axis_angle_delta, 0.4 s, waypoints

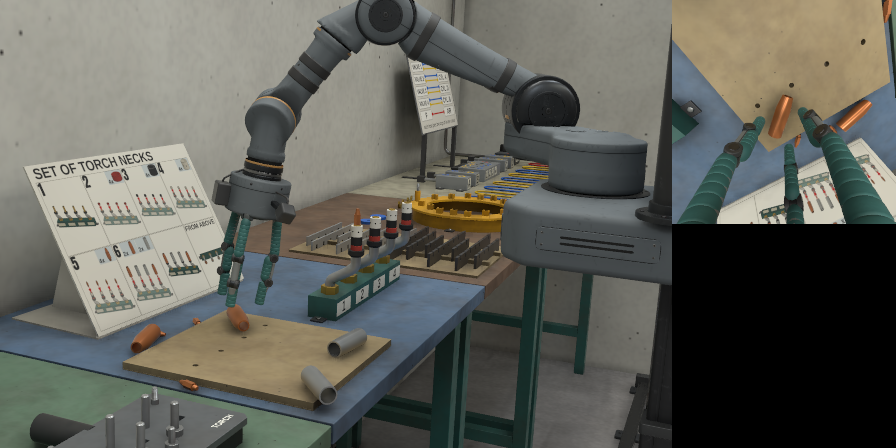R 598 104 54, 14 12 -98, -24 97 8, 60. Base. Camera -125 1324 475, 40 -89 -21, -91 -42 3

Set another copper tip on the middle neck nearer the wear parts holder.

position: -0.1 -0.1 3.2; rotation: -0.29 0.95 0.14 0.2
